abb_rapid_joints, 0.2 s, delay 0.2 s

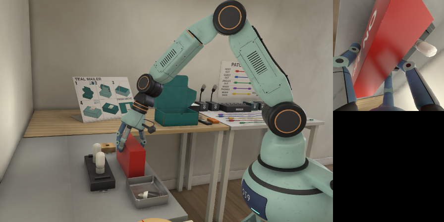R joints 25 20 110 39 26 -65, 488 -176 82, 37 5 -93, 92 13 38, 45, tips 0 -76 147, 6 3 148, -7 4 147. Torso joints 186. Camera 570 685 412, -26 -94 -20, -96 26 7
MoveAbsJ [24.6,20.4,110.0,39.0,25.5,-64.7], vmax, fine, tool0;
g_MoveTo 44.7;
Set_thumb [0.0,-75.6,146.5];
Set_index [6.3,3.4,147.5];
Set_middle [-7.3,3.9,147.4];
Set_torso [186.3];

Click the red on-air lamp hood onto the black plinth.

MoveAbsJ [24.9,16.9,108.7,33.7,29.7,-58.9], vmax, fine, tool0;
g_MoveTo 44.1;
Set_thumb [0.0,-26.3,142.0];
Set_index [-28.6,-16.1,113.7];
Set_middle [27.7,-15.8,114.5];
